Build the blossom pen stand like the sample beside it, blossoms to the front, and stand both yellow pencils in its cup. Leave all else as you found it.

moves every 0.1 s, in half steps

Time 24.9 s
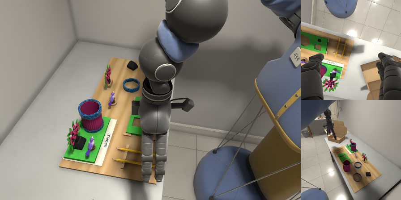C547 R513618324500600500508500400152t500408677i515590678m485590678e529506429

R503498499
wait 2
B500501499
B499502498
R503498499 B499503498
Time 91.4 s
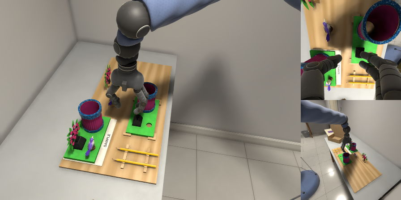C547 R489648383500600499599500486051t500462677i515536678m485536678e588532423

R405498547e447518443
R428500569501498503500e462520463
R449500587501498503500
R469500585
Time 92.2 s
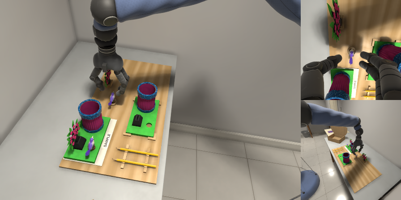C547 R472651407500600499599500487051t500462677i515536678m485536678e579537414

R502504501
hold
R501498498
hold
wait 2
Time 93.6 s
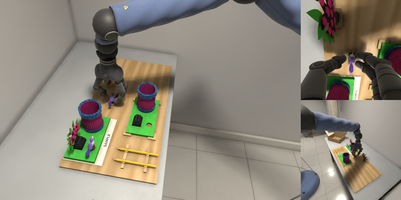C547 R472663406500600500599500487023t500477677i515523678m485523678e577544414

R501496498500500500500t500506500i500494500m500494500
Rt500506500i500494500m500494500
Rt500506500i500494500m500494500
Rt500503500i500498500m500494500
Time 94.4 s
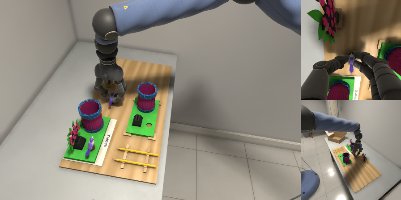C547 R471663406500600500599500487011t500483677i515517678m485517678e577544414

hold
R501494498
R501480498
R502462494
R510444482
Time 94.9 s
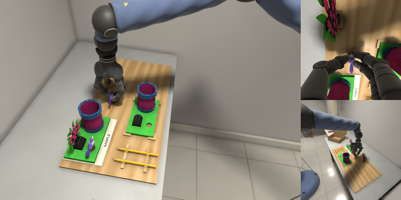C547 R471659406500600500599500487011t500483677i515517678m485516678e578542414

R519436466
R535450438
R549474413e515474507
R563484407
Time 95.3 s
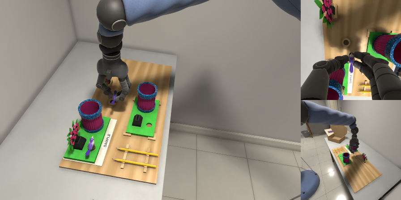C547 R477650397499600501599501487010t500483677i515517678m485516678e583534417

R575486417
R591484432
R602488451
R605498468e547492549
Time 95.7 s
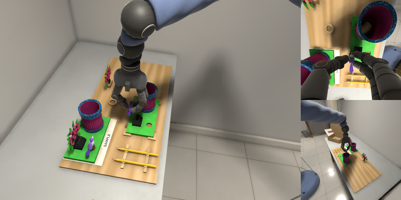C547 R497647380499600501599501487010t500484677i515516678m485516678e592529425

R598510477
R572532485
R540550492
R516546495
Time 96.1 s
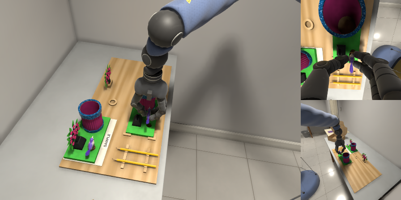C547 R512653377499600501599501487010t500484677i515516678m485516678e598531433

R506530495
R503512497
R503504499
hold
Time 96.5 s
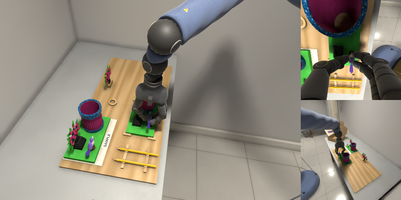C547 R513658376500600500599500487010t500484677i515516678m485516678e597534433

hold
hold
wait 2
R501500496500502500500
R501502496500504500500
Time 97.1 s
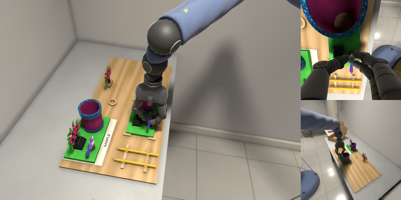C547 R513658376500600500599500486010t500484677i515516678m485516678e597535433

R501504498500506500500
R501506498
R501506498
R501504496
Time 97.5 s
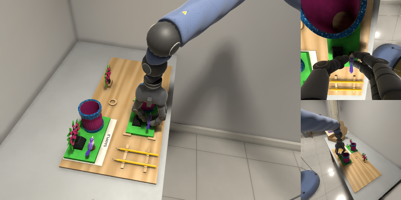C547 R513660376500600500599500484010t500484676i515516678m485516678e597536434

R501504496
R501504498
R501502498
R501502498
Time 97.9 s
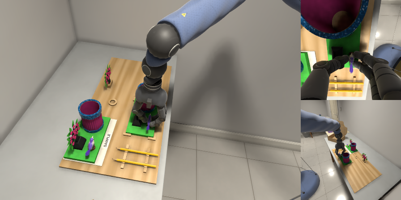C547 R513661376500600500599500484010t500484676i515516678m485516678e597537434

R501502498
R501504498
hold
hold
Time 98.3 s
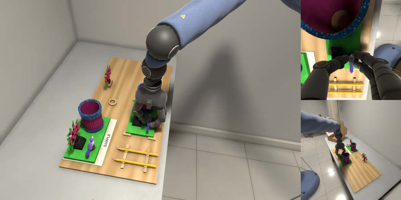C547 R513662377500600500599500484010t500484676i515516678m485516678e597538434

R501498496
hold
hold
R501496498t500501500i500499500m500499500
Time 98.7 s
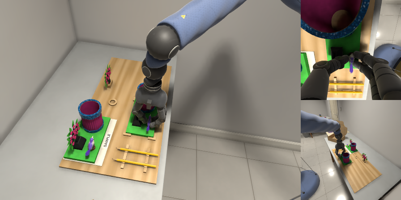C547 R513662376500600500599500484010t500484676i515516678m485516678e596538434

Rt500499500i500500501m500499500
R503494499t500498500i500502500m500502500
R503494497t500497500i500503500m500503500
R503492497t500496500i500504500m500505500
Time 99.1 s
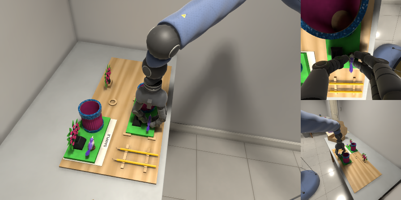C547 R513662376500600500599500484013t500482677i515518678m485518678e597537434

R503490497t500491500i500508500m500508500
R503478497t500484500i500515500m500516500e503486497
R503462499t500486500m500513500
R499436497
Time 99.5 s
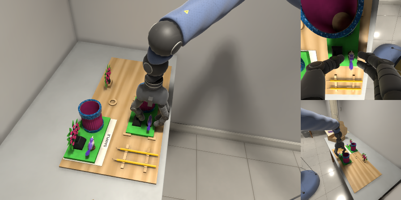C547 R513658376500600500599500484041t500467677i515531678m485531678e598534434

R496412499
R491396508
R482394517e514438483
R460418540e503428465
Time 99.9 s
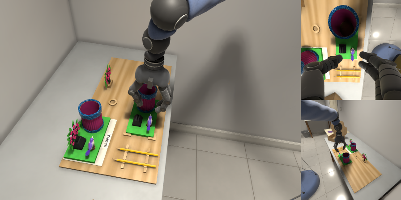C547 R511637379500600500599500484047t500464677i515534678m485534678e602522432

R440450563503500499500e487452460
R428480580e474490469
R425500585504498499500
R426506586
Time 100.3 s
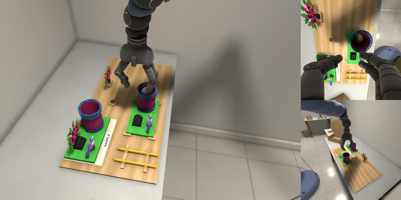C547 R497631395501600501599499484047t500464677i515534678m485534678e598516424

R427506584
R427504584506498502500
R427506584
R428506582506498502500e438536445
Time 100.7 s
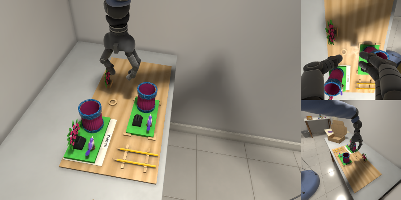C547 R481632413502600502599499485047t500464677i515534678m485534678e588522417

R428506582e433548439
R438506568506500502500e434562443
R451508556
R472512535
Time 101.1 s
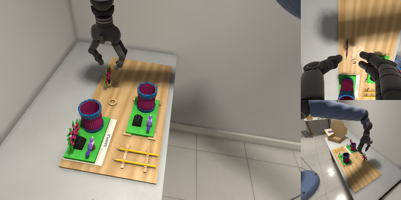C547 R467634429501600504599499486048t500464677i515534678m485534678e575531405

R487514515
R497510503
R501506498
hold
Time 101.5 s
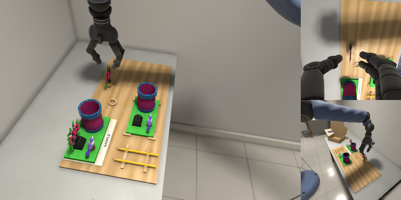C547 R465636432501600505599500486048t500464677i515534678m485534678e573535403

hold
hold
hold
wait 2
R503512497502498501500t500504500i500496500m500496500
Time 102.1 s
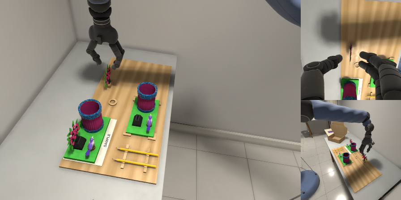C547 R465637432501600505599500486048t500464677i515534678m485534678e573535403

R503526497t500505500i500495500
R503536499502500501500t500505500i500495500m500496500
R502538501504500501500t500505500i500495500m500496500
R503540499t500505500i500495500m500496500
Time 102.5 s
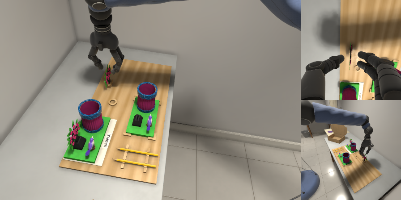C547 R465644432500600507599501486036t500470677i515529678m485530678e573538405

R503538499t500505500i500495500m500496500
R503538499t500505500i500495500m500496500
R502534501t500505500i500495500m500496500
R503526499t500505500i500495500m500496500
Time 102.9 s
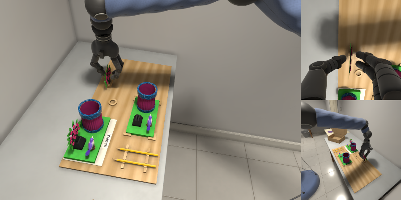C547 R465653432500600507599501487024t500476677i515522678m485525678e572543407

R503520499t500505500i500495500m500496500
R503510497t500505500i500495500m500496500
Rt500505500i500495500m500496500
Rt500505500i500495500m500496500
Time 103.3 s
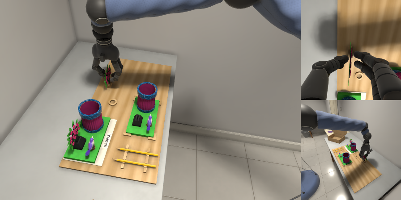C547 R465656432500600507599501487013t500483677i515517678m485520678e572545407

Rt500505500i500495500m500496500
Rt500505500i500495500m500496500
Rt500505500i500495500m500496500
Rt500505500i500495500m500496500
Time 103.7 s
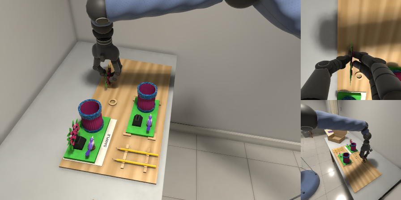C547 R465656432500600507599501487003t500488677i515512679m485515678e572545407

Rt500499500i500500499m500496501
Ri500500499m500496500
R503496499m500495500
R501480498t500504498i500498499m500499499
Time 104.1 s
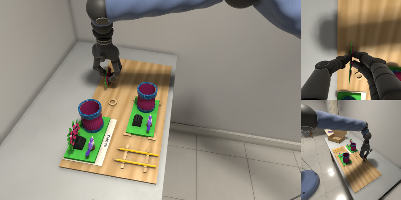C547 R465656433500600507599501487002t500487677i515512678m485511678e572545407

R502460494t500507498i500495499m500499499
R508450475t500508498m500499499
R514454450499500497500t500506498m500497499
R520466418497500497500i500495498m500495498
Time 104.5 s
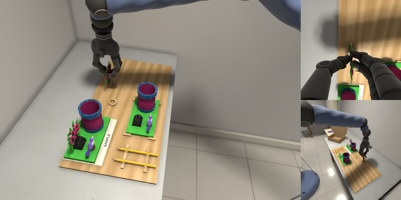C547 R466647427500600507599501487000t500489677i515511679m485512678e574538407

R528480393497500497500
R536486386495500496500
R546488389
R559488393494500498500
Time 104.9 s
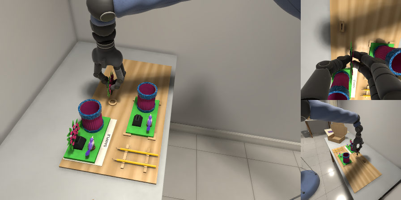C547 R473644404502600505599499487000t500489677i515511678m485512678e579531410

R573486404492500498500e530478531
R587486410493500496500
R592486422495500496500
R586490435495500496500
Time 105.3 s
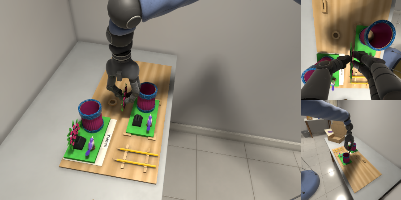C547 R491642386503600502599497487000t500489677i515511678m485512678e588525419

R571494447495500496500
R544504466
R522512484
R507512492
